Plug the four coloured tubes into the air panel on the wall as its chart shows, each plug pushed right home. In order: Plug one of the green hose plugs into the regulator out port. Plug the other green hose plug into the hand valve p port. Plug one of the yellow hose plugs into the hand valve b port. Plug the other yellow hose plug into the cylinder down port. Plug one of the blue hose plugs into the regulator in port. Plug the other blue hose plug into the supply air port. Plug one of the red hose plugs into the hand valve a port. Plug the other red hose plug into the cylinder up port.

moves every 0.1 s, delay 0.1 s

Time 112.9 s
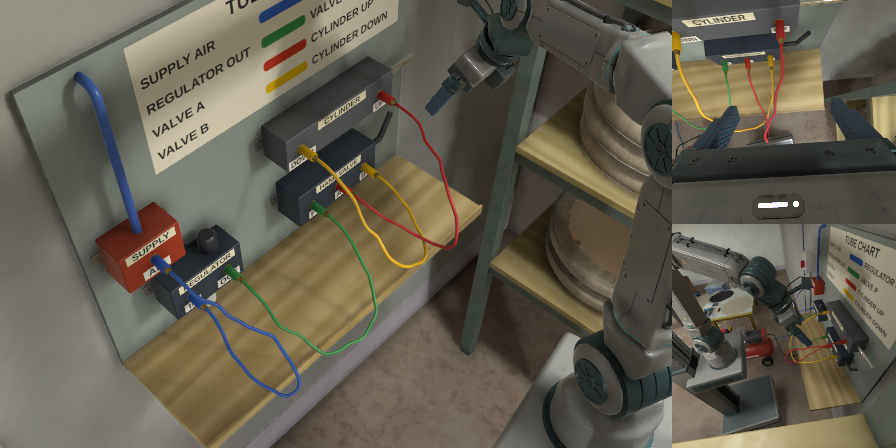C548 R545698498466589532569500572110e593632397

done
